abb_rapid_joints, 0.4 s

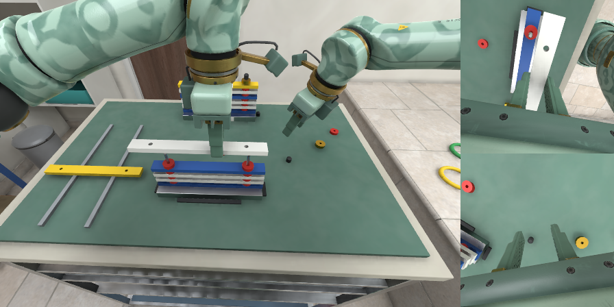R joints 127 42 -119 100 -96 71 -7, 562 -196 104, 22 18 -96, 63 -77 1, 44. L joints 107 11 -75 96 -129 136 -58, 427 -1 184, -5 1 -100, -99 10 5, 24. Torso joints 269. Base. Head -4 46. Camera 175 -6 424, 69 -5 -73, -7 -100 0
T_ROB_R: MoveAbsJ [126.6,42.1,-119.4,99.8,-96.2,70.9,-6.8], vmax, fine, tool0;
T_ROB_R: g_MoveTo 43.6;
T_ROB_L: MoveAbsJ [107.0,10.6,-74.6,95.8,-129.4,135.6,-58.5], vmax, fine, tool0;
T_ROB_L: g_MoveTo 24.2;
Set_torso [268.8];
Set_base [0.0,0.0,0.0];
Set_head [-3.8,46.5];

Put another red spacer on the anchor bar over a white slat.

T_ROB_R: MoveAbsJ [123.3,47.5,-120.4,85.9,-92.5,73.1,-27.5], vmax, fine, tool0;
T_ROB_L: MoveAbsJ [106.7,9.2,-74.8,94.4,-129.7,134.7,-58.0], vmax, fine, tool0;
T_ROB_L: g_MoveTo 15.1;
Set_base [0.1,-0.2,0.0];
